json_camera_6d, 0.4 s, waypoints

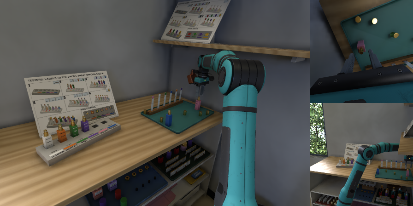R 313 -62 1136, -6 92 39, -78 20 -60, 42. Camera 488, 5 -92 -38
{"arm": {"position": [0.313, -0.062, 1.136], "rotation": [0.629, 0.332, -0.703, -0.776, 0.203, -0.598], "gripper": 0.042}}

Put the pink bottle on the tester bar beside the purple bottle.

{"arm": {"position": [0.310, -0.012, 1.156], "rotation": [0.634, 0.328, -0.700, -0.772, 0.210, -0.600], "gripper": 0.034}}
